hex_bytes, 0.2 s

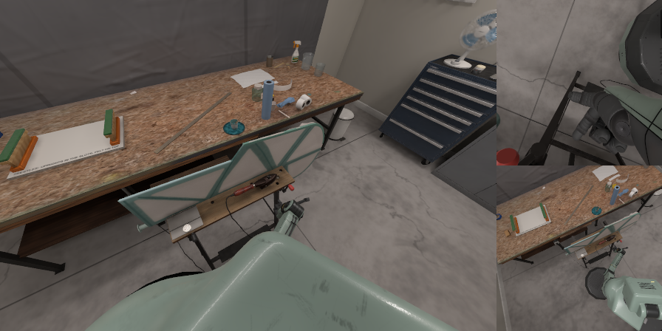R 186 920 490, -22 42 88, 10 91 -40, 0, tips 69 102 108, 21 67 151, 8 52 90, -13 48 80. Base. Head -60 50. Camera 1604, 0 77 64, 100 0 0

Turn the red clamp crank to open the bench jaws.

9728B08C8800800800FFF800800800800800800800800800800800800800800800800800
